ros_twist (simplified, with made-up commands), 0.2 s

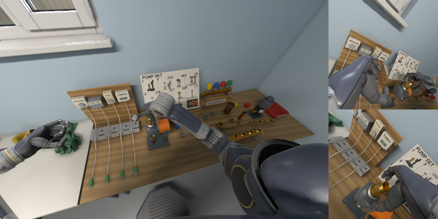R 475 -33 303, 1 1 -100, 96 29 1, 71, tips 15 3 124, 23 89 125, 6 89 125, -10 40 65, -22 40 59. L 414 290 400, 8 -95 -30, -100 -9 0, 30, tips 16 -16 107, 16 -78 107, 6 -44 74, -10 -40 66, -22 -39 59. Base. Head -14 49. Camera 109 -18 787, 64 -16 -75, -25 -97 0

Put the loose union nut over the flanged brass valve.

right_twist: {linear: {x: 0.000, y: 0.001, z: 0.022}, angular: {x: 0.00, y: 0.00, z: 0.00}}
right_gripper: {position: 0.070}
right_thumb: {thumb_x: 0.000, thumb_y: 0.005, thumb_z: 0.000}
right_index: {index_x: 0.000, index_y: 0.000, index_z: 0.000}
right_middle: {middle_x: 0.000, middle_y: 0.000, middle_z: 0.000}
right_ring: {ring_x: 0.000, ring_y: 0.000, ring_z: 0.000}
right_little: {little_x: 0.000, little_y: 0.000, little_z: 0.000}
left_twist: {linear: {x: 0.000, y: 0.000, z: 0.000}, angular: {x: 0.00, y: 0.00, z: 0.00}}
left_gripper: {position: 0.030}
left_thumb: {thumb_x: 0.000, thumb_y: 0.000, thumb_z: 0.000}
left_index: {index_x: 0.000, index_y: 0.000, index_z: 0.000}
left_middle: {middle_x: 0.000, middle_y: 0.000, middle_z: 0.000}
left_ring: {ring_x: 0.000, ring_y: 0.000, ring_z: 0.000}
left_little: {little_x: 0.000, little_y: 0.000, little_z: 0.000}
cmd_vel: {linear: {x: 0.000, y: 0.000}, angular: {z: 0.00}}
head: {pan: 0.00, tilt: 0.00}
